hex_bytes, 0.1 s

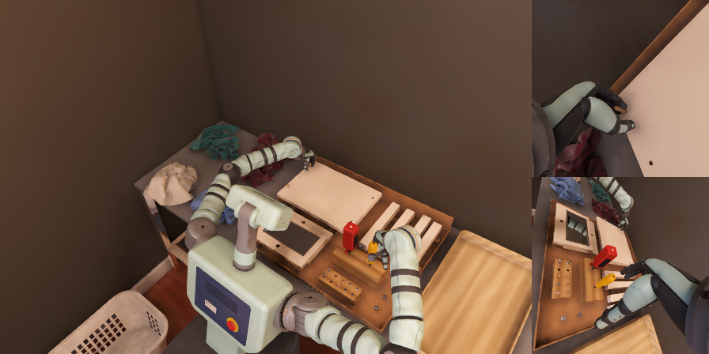R 249 1070 754, 0 100 -1, -8 1 100, 81, tips 13 -10 103, 18 89 104, 3 90 105. L 75 1288 1397, 0 100 0, -65 0 -76, 23, tips 12 -22 105, 18 -57 105, 3 -57 105. Base. Camera 1373, -6 69 72, 100 9 0

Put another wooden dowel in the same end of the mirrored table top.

8008008008008008000008008008008008008008008008008067F77D3800800800BC1800800800804815805800800800800800800
